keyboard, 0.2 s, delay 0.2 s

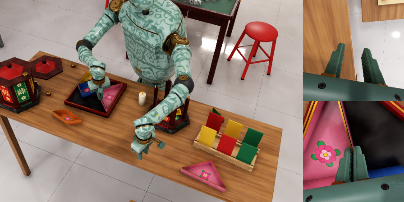R -215 1290 1218, 0 100 0, -90 0 -43, 3. L 26 1214 799, 1 100 1, -65 1 -76, 30. Base. Camera 1335, 4 73 68, 100 -5 0

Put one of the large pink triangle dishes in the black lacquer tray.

R> r1 s1 z15
